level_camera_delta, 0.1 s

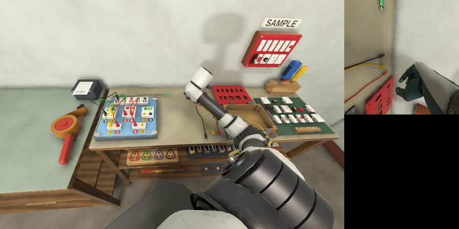R 228 463 609, 72 64 27, -43 11 89, 5, tips 15 33 124, 15 62 126, 7 43 74, -10 40 66, -22 39 59. Base. Head -38 46. Camera 578, 4 77 64, 100 -5 0

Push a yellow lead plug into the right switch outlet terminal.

R489531519494476513500t500499500i500500500m500500500r500500500l500500500 B500500500
